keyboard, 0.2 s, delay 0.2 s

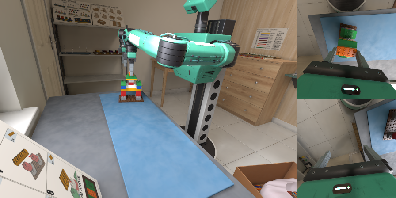R -176 209 1138, -1 100 1, 24 1 -97, 110. L -93 212 872, 1 100 -1, 17 -1 -98, 63. Base. Camera 401, 3 40 91, 100 -6 0

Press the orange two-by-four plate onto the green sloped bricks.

L> r5 x12
